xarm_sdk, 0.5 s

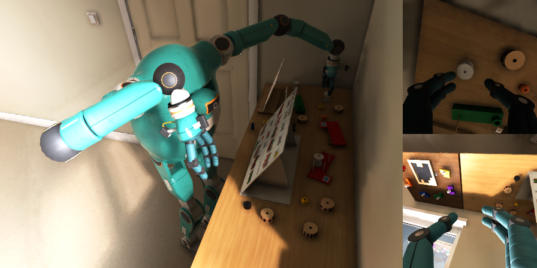R 441 -299 401, 43 -6 -90, -41 88 -25, 44, tips 0 -31 146, 12 30 147, -12 30 147. L 339 729 80, -3 4 -100, 61 -79 -5, 51, tips 0 35 146, 12 -33 147, -12 -33 147. Base. Camera 812 -636 907, -58 52 -62, 73 67 -11
right.set_servo_cartesian([441.4, -298.8, 401.2, -164.5, 20.4, -149.5])
right.set_gripper_position(294)
right.move_thumb(0.0, -31.1, 145.8)
right.move_index(11.5, 29.7, 146.6)
right.move_middle(-11.5, 29.6, 147.1)
left.set_servo_cartesian([339.3, 728.9, 80.4, -177.1, -0.4, 37.7])
left.set_gripper_position(347)
left.move_thumb(0.0, 35.2, 145.6)
left.move_index(11.5, -33.4, 146.9)
left.move_middle(-11.5, -33.4, 146.9)
base.move(0.0, 0.0, 0.0)

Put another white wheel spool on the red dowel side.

right.set_servo_cartesian([441.1, -298.9, 401.1, -164.5, 20.4, -149.5])
right.move_thumb(0.0, -31.2, 145.7)
right.move_index(11.5, 29.5, 146.5)
right.move_middle(-11.5, 29.7, 147.0)
left.set_servo_cartesian([336.8, 741.5, 72.9, -176.8, 0.6, 38.0])
left.set_gripper_position(349)
left.move_thumb(0.0, 35.6, 145.9)
left.move_index(11.5, -33.7, 147.0)
left.move_middle(-11.5, -33.7, 147.0)
base.move(-0.1, 0.1, 0.0)
